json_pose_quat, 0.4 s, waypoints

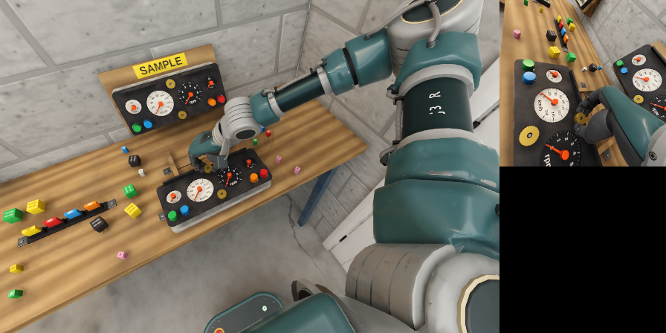R 491 -79 65, 0 0 -100, 63 78 -1, 17, tips 14 31 124, 24 63 125, 6 64 125, -10 43 56, -22 42 51. Base. Camera 119 -35 584, 51 -24 -82, -43 -90 0
{"arm": {"position": [0.491, -0.079, 0.065], "rotation": [0.000, -0.334, -0.943, 0.003], "gripper": 0.017, "thumb": [0.014, 0.031, 0.124], "index": [0.024, 0.063, 0.125], "middle": [0.006, 0.064, 0.125], "ring": [-0.010, 0.043, 0.056], "little": [-0.022, 0.042, 0.051]}, "base": [0.000, 0.000, 0.000]}

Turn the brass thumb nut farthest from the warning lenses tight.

{"arm": {"rotation": [0.000, -0.529, -0.848, 0.006], "gripper": 0.003, "thumb": [0.017, 0.043, 0.121], "index": [0.023, 0.057, 0.124], "middle": [0.006, 0.060, 0.123], "ring": [-0.010, 0.042, 0.056], "little": [-0.021, 0.041, 0.051]}}
